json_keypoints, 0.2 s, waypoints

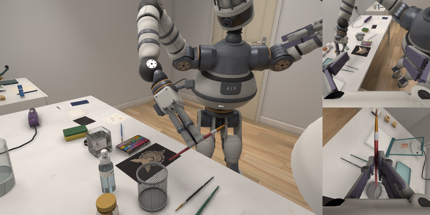R 528 -217 179, 54 53 -66, 84 -32 44, 7. L 318 74 406, -30 -84 -44, -91 40 -14, 120. Camera 984 -281 445, -93 -4 -37, -4 100 -1
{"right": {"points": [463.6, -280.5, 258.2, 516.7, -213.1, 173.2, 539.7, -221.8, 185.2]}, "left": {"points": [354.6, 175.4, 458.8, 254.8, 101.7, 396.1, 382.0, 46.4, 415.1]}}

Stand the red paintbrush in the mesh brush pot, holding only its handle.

{"right": {"points": [464.3, -296.4, 261.8, 531.4, -230.0, 187.1, 547.0, -239.6, 195.3]}, "left": {"points": [354.5, 175.2, 458.9, 254.8, 101.7, 396.1, 382.0, 46.3, 415.1]}}
